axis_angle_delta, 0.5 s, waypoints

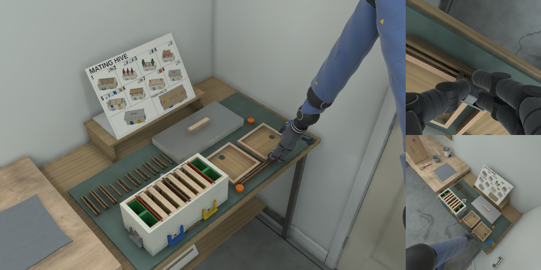R 14 -873 75, 13 -33 -94, 77 63 -12, 3, tips 0 -15 176, 15 8 177, -15 13 178. Base. Camera 818 -18 1189, -36 -65 -66, -87 49 -1

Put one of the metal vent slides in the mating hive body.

position: 0.1 0.1 1.8; rotation: -0.71 -0.33 0.63 0.2; gripper: 0.0; thumb: 0.0 0.8 -0.3; index: 0.0 -0.4 -0.2; middle: 0.0 -1.1 -0.4
base: 0.0 0.0 0.0
